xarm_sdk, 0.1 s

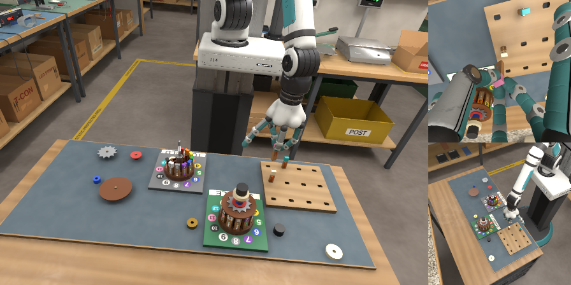R 469 171 174, 1 1 -100, 91 42 1, 6, tips 0 -12 146, 98 -32 141, 6 8 146, -6 8 146, -93 -31 144. Base. Camera 1102 -19 639, -80 0 -60, -6 99 8
arm.set_servo_cartesian([469.3, 171.1, 174.2, 179.5, -0.2, 114.6])
arm.set_gripper_position(30)
arm.move_thumb(0.0, -12.0, 146.1)
arm.move_index(97.6, -31.5, 141.2)
arm.move_middle(6.5, 8.2, 146.5)
arm.move_ring(-6.0, 7.8, 146.4)
arm.move_little(-92.7, -30.6, 143.5)
base.move(0.0, 0.0, 0.0)

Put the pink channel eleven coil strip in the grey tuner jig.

arm.set_servo_cartesian([468.4, 113.8, 197.7, 179.9, 0.1, 126.1])
arm.set_gripper_position(0)
arm.move_thumb(0.0, 0.0, 139.0)
arm.move_index(93.9, -30.6, 143.1)
arm.move_middle(-0.3, -0.3, 140.2)
arm.move_ring(1.2, -1.4, 140.0)
arm.move_little(-90.3, -29.8, 144.3)
base.move(0.0, 0.1, 0.0)
